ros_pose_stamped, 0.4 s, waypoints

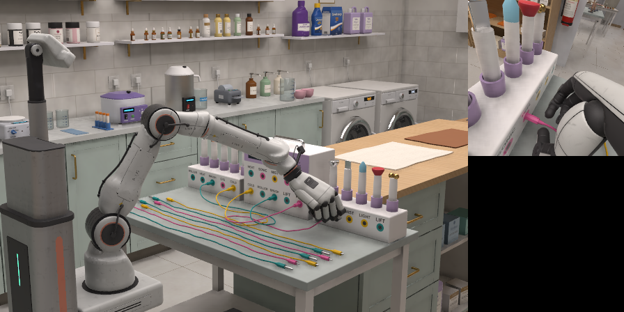R 715 -330 43, 40 4 -92, 6 -100 -2, 9, tips 25 45 156, 25 89 156, 9 61 103, -14 58 89, -30 56 81. Base. Camera -1013 -1596 746, 69 69 -22, 70 -71 0
pose: {position: {x: 0.7148, y: -0.3302, z: 0.0426}, orientation: {x: -0.978, y: -0.028, z: -0.205, w: 0.015}}
gripper: {position: 0.0092}
thumb: {thumb_x: 0.0248, thumb_y: 0.0445, thumb_z: 0.1556}
index: {index_x: 0.0249, index_y: 0.0888, index_z: 0.1560}
middle: {middle_x: 0.0093, middle_y: 0.0613, middle_z: 0.1032}
ring: {ring_x: -0.0137, ring_y: 0.0575, ring_z: 0.0888}
little: {little_x: -0.0304, little_y: 0.0559, little_z: 0.0812}
base: {forward: 0.0000, left: 0.0000, turn_left: 0.000}

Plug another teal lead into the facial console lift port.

pose: {position: {x: 0.6873, y: -0.3080, z: 0.0786}, orientation: {x: -0.977, y: -0.053, z: -0.205, w: 0.020}}
gripper: {position: 0.0129}
thumb: {thumb_x: 0.0246, thumb_y: 0.0425, thumb_z: 0.1548}
index: {index_x: 0.0248, index_y: 0.0909, index_z: 0.1567}
middle: {middle_x: 0.0083, middle_y: 0.0623, middle_z: 0.1052}
ring: {ring_x: -0.0138, ring_y: 0.0574, ring_z: 0.0933}
little: {little_x: -0.0302, little_y: 0.0555, little_z: 0.0838}
base: {forward: -0.0002, left: 0.0000, turn_left: -0.001}
